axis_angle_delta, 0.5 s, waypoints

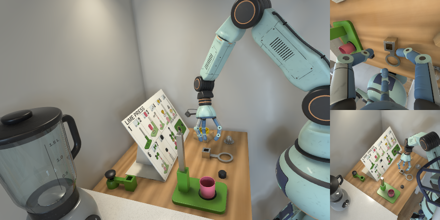R 372 -84 933, -11 45 -89, -60 -74 -30, 60, tips 0 -38 146, 33 19 146, -33 19 146. Base. Camera 245 676 1402, 36 -85 -38, -93 -34 -11

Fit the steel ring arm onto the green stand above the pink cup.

position: 0.7 -3.3 -2.1; rotation: 0.12 0.37 -0.92 26.1; gripper: 6.1; thumb: 0.0 0.0 0.0; index: 0.0 0.0 0.0; middle: 0.0 0.0 0.0
base: 0.0 0.0 0.0
